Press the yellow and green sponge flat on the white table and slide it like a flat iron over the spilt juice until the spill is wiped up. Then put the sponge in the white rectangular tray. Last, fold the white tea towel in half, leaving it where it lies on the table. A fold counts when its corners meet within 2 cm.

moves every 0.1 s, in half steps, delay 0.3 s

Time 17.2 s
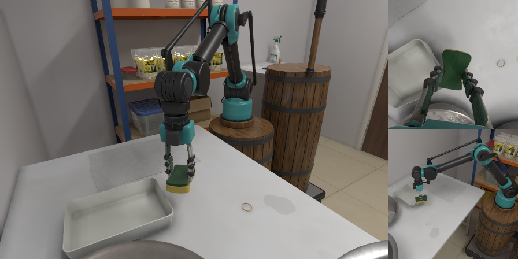C523 R486593386501600501599499484044

R383508468498444501500
R408528477499458503500
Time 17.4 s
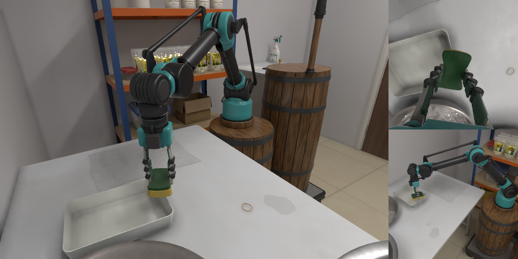C523 R472593382500600501600500505044

R438548485499474503500
R468562492498486501500
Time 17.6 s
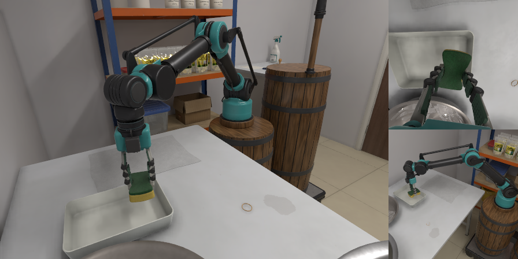C523 R459593378501600501596499526044

R487566498
R496560501
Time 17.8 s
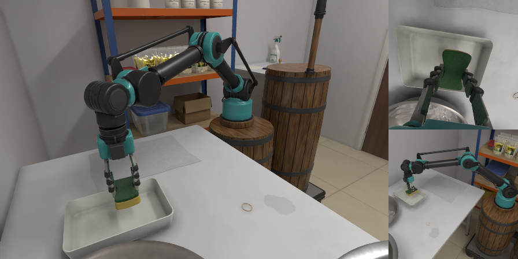C523 R450598376500600501592499540044

R499548503
R501524504
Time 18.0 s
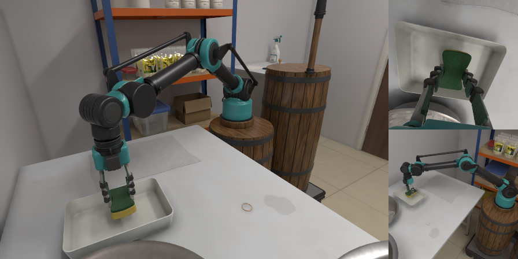C523 R447605375500600501590499543044

hold
R501498502
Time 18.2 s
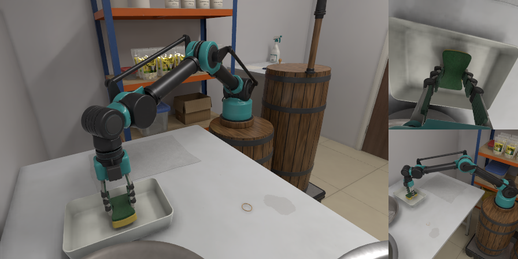C523 R447612375500600501590499543044

hold
R501498502500500500532
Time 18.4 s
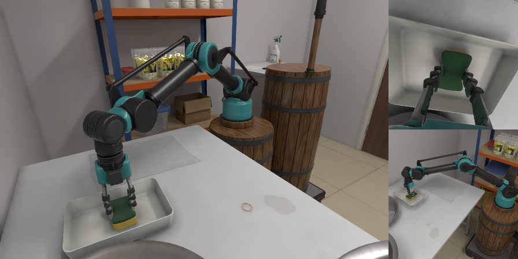C523 R447614375500600501590500543044

hold
hold
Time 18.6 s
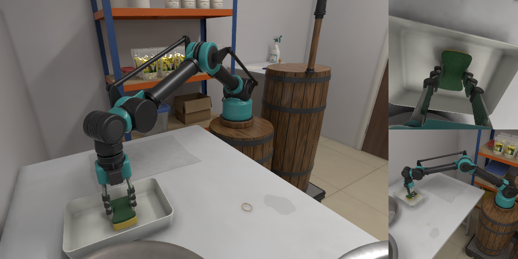C523 R447614375500600501590500543044

hold
hold
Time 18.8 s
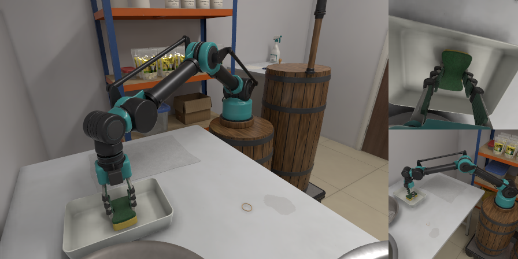C523 R447614375500600501590500543045

hold
R501490502
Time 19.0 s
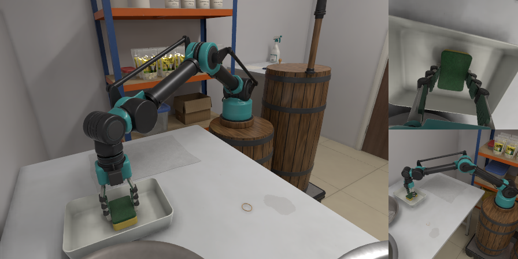C523 R447614375500600501590500543064

R501468502
R499442504
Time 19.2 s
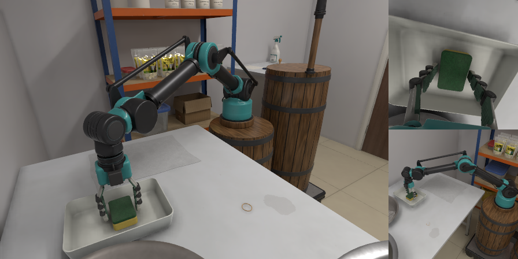C523 R447614375500600501590500543076

R491418518
R480410534500500500489
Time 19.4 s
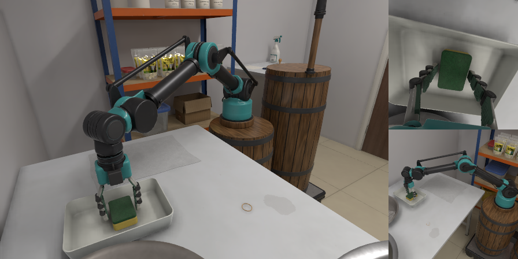C523 R447613375500600501590500543076

R459432565
R442462591498498501481
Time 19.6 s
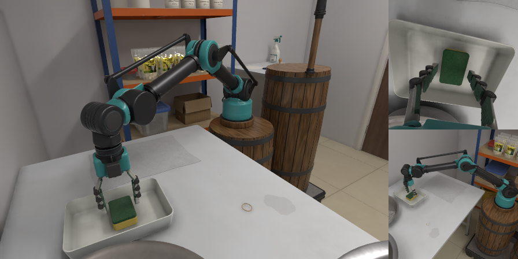C523 R447606376500600501590500543076

R431484608
R429492609500498500482
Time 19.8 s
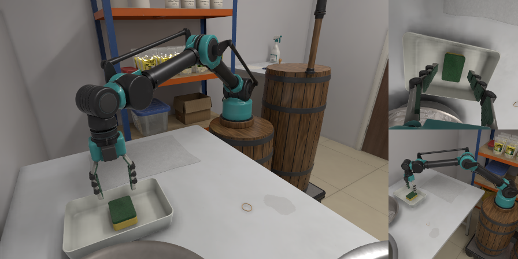C523 R444597380500600501590499543076

R429494609
R430496611501498502489
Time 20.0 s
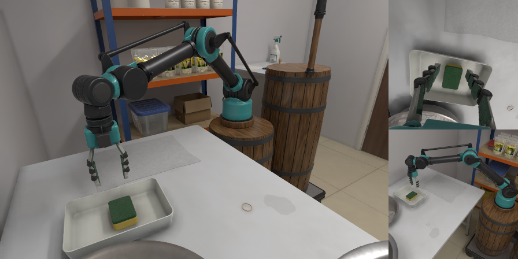C523 R437594391500600500590500544061

R430496611
R429496609502498499489
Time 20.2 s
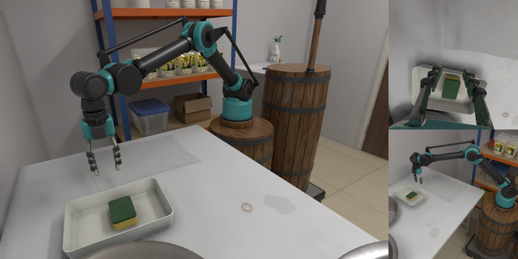C523 R429594403500600500590500545049

R429496609
R429496609500498500489
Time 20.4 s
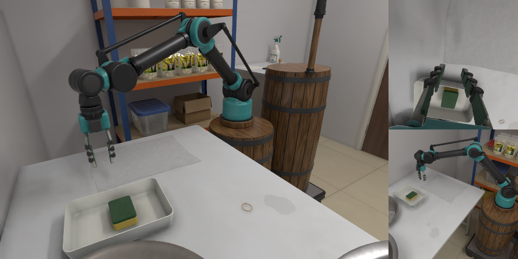C523 R421594415499600500589501545040

R431498608
R432502605501498502493
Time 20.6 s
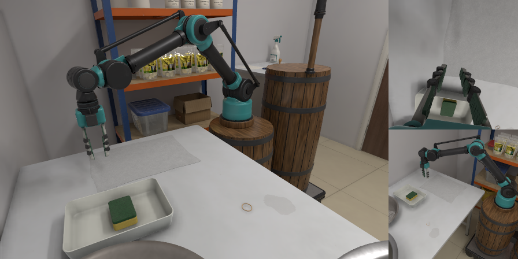C523 R413594427500600500589500546032

R438510597
R445516586
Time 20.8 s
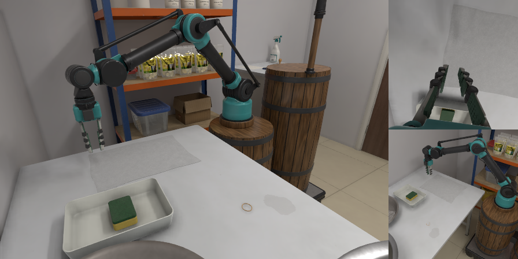C523 R405594439500600499589500546024

R450522576
R456526570502498499500
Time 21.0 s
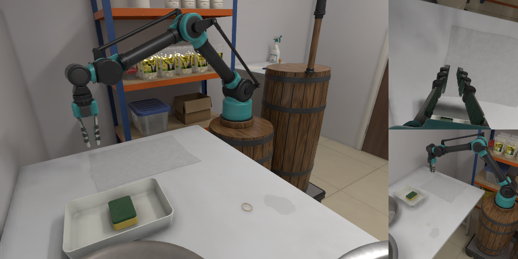C523 R398595450500600499588501547020

R466524556
R476518540
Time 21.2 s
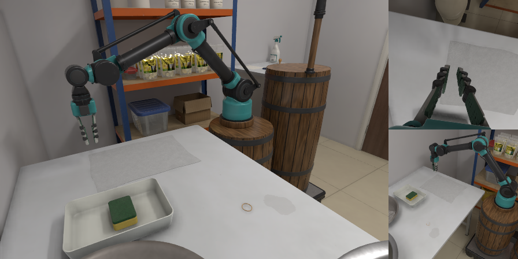C523 R392597459500600499588501547020

R488508521501500502500
R496500508
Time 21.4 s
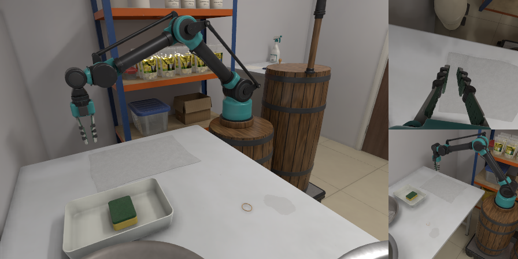C523 R387601467500600500588500548020

hold
hold
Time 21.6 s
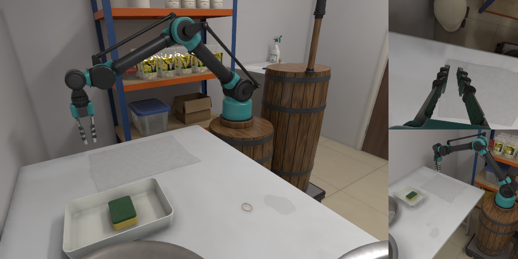C523 R385603470500600500588500548020

hold
hold
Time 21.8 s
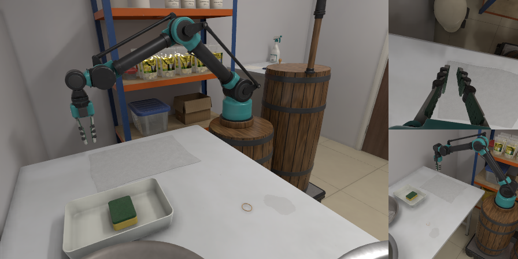C523 R384603471500600500588500548020

R504496499
hold
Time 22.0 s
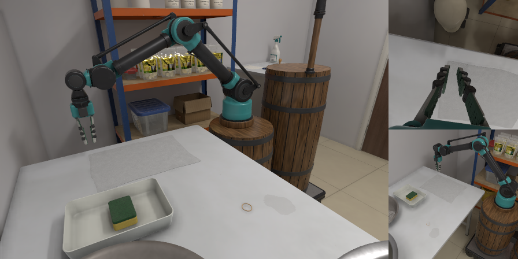C523 R384603471500600500588500548020

R504496499
hold
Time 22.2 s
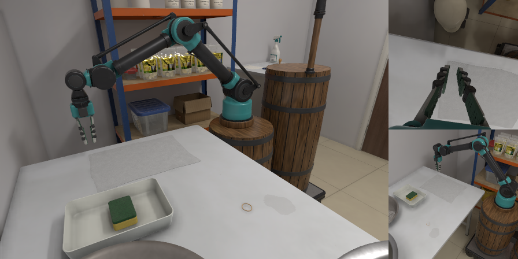C523 R384603471500600500588500548020

hold
hold
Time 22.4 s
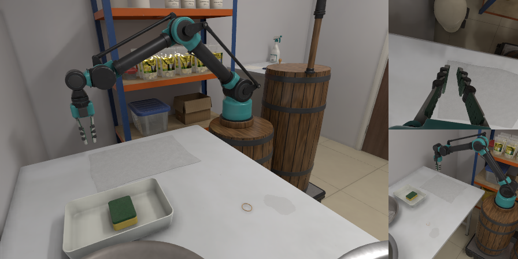C523 R385603470500600500588500548020

R502514499500502500500
R503530497500504500500
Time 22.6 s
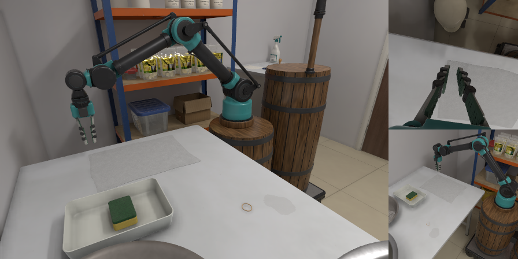C523 R385603470500600500588500548020

R502540495500506500500
R502542495500506500500
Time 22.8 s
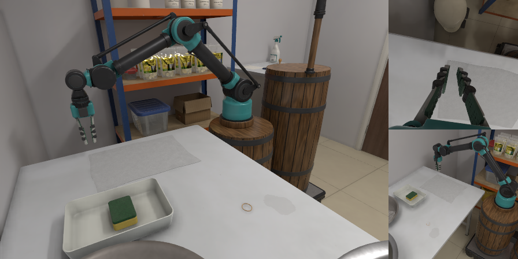C523 R385603470500600500588500548020

R503538497500506500500
R503528497500506500500
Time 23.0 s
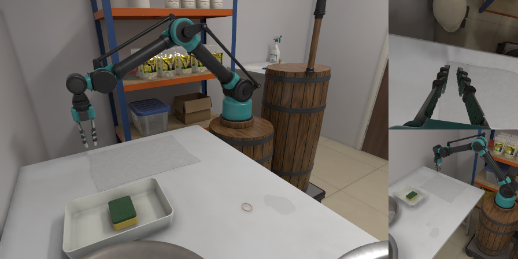C523 R385608470500600500589500546020

R502512499
hold
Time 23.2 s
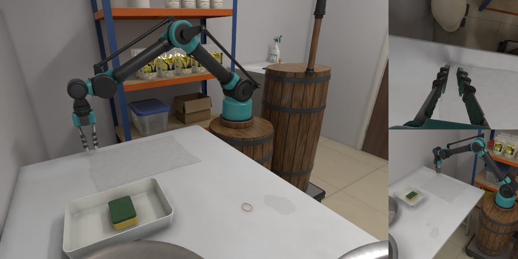C523 R385613469500600500590500544020

R501496502
hold
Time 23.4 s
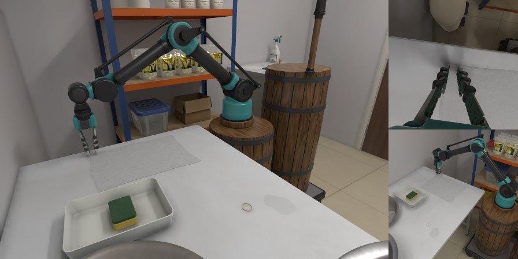C523 R385616469500600500591500542020

hold
hold
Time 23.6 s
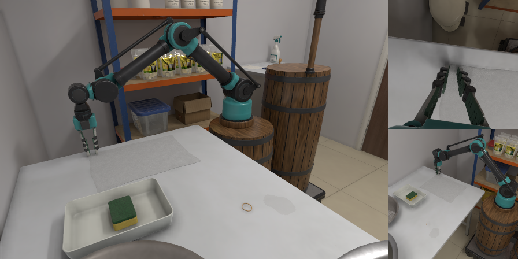C523 R385616469500600500591500542020

hold
R501496502
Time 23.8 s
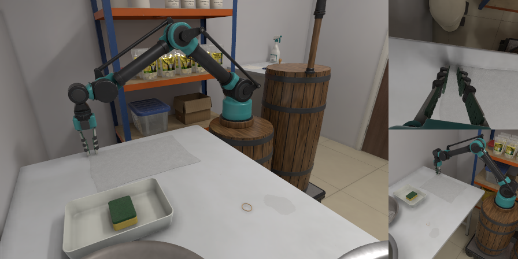C523 R385616469500600500591500542020

hold
hold
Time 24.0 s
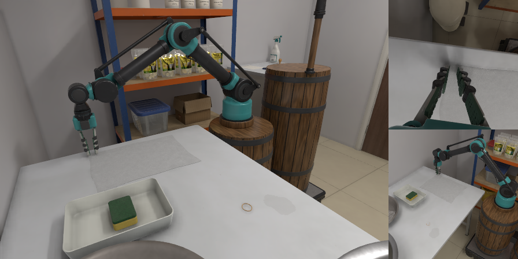C523 R385616469500600500591500542020

hold
R502500499
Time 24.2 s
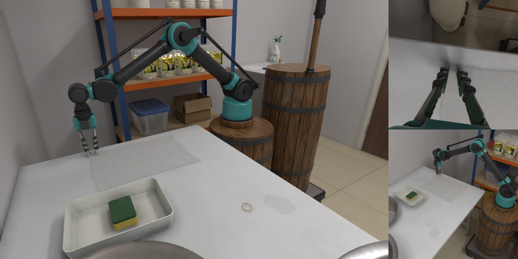C523 R385616469500600500591500542020

R504504499
R504506499
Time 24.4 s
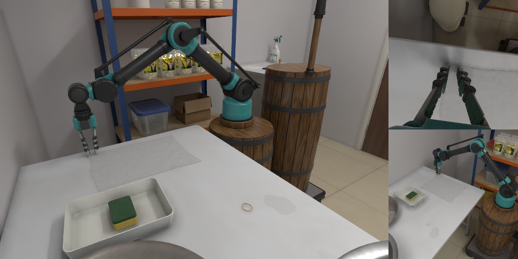C523 R385616469500600500591500542020

R502506499
R502508499
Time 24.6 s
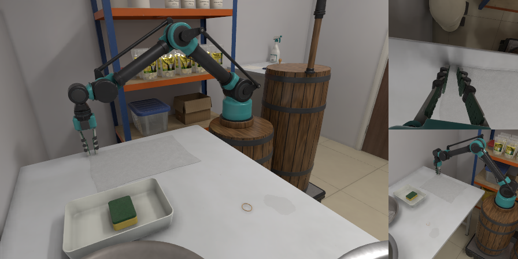C523 R385616469500600500591500542020

R503496501
hold
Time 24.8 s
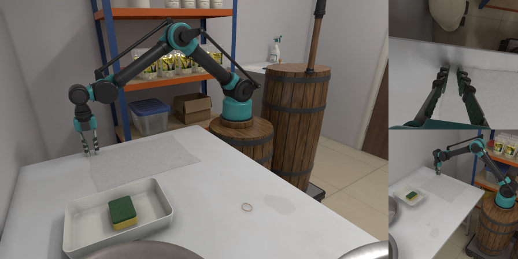C523 R385617469500600500591500542020

hold
hold
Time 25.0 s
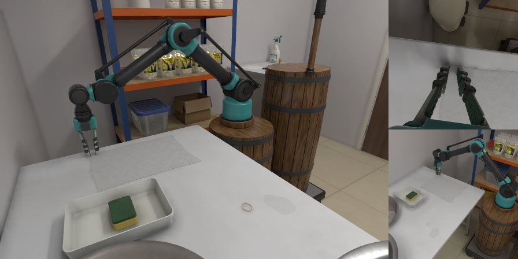C523 R385617469500600500591500542020

hold
hold
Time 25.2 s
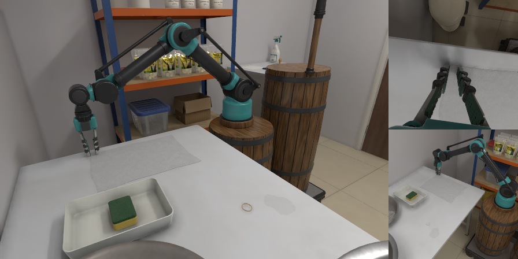C523 R385617469500600500591500542020

R500500500
hold
